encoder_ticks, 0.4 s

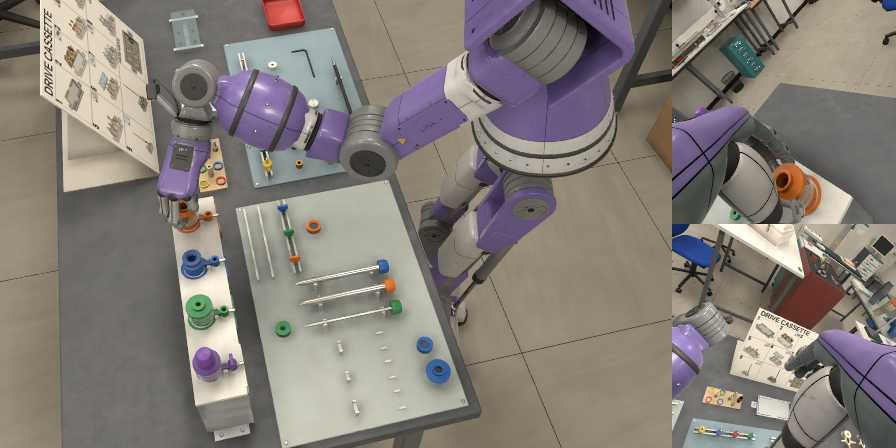R joints 120 24 -78 123 -100 102 -84, 355 3 479, 0 0 -100, 100 0 0, 96, tips 15 -12 123, 21 106 124, 4 106 125, -13 107 122. L joints 45 0 -6 75 -35 -105 75, 524 262 162, 0 0 -100, -15 -99 0, 33, tips 15 -22 124, 24 -71 126, 6 -71 125, -10 -43 56. Torso joints 532. Base. Camera 191 944 1141, 6 -57 -82, -99 -11 0
3409,2326,1162,3449,911,3213,1092,96,15,-12,123,21,106,124,4,106,125,-13,107,122,2555,2045,1985,2906,1648,857,2900,33,15,-22,124,24,-71,126,6,-71,125,-10,-43,56,532,0,0,2048

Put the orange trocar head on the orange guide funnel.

3409,2326,1162,3448,911,3213,1092,96,15,-12,123,21,106,124,4,106,125,-13,107,122,2553,2045,1986,2903,1648,862,2903,19,17,-43,119,23,-60,123,6,-60,122,-10,-43,56,532,0,0,2048
